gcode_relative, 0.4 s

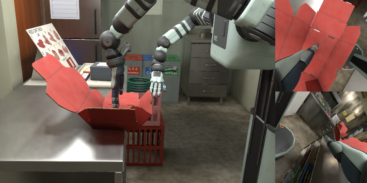R 294 -307 826, 5 12 -99, 18 98 13, 25, tips 46 87 62, 22 121 82, 3 129 86, -15 122 82. L 410 -7 937, -77 21 -60, -58 16 80, 23, tips 47 -87 62, 23 -120 82, 4 -127 89, -15 -122 82. Base. Camera 426 906 1244, -3 -95 -31, -100 2 2

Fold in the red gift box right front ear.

T1 G91 G1 X5.7 Y30.1 Z-1.9 A3.0 B-0.1 C3.1 S25.2
T2 G91 G1 X0.0 Y0.0 Z0.0 A0.0 B0.0 C0.0 S23.1
